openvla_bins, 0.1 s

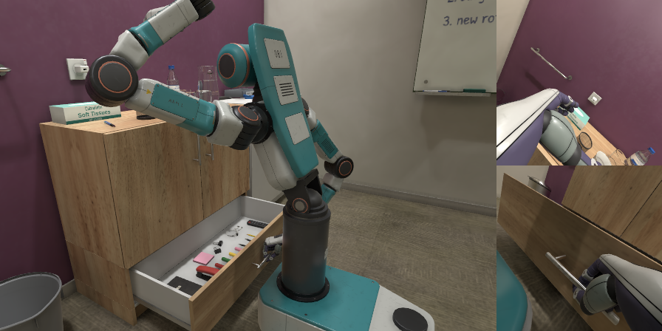R 90 431 1361, -27 95 14, -95 -29 11, 0, tips 18 52 117, 21 60 122, 5 42 118, -8 28 64, -17 31 56. L -273 -433 945, -19 -2 98, 98 -12 19, 93, tips 15 10 122, 21 -103 119, 4 -105 123, -13 -106 119, -28 -101 98. Camera 993, -1 -95 -31

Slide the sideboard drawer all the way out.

128 128 128 128 128 128 0 128 128 128 128 128 128 128 128 128 128 128 128 128 128 128 128 128 128 128 128 128 255 128 128 128 128 128 128 128 128 128 128 128 128 128 128 128
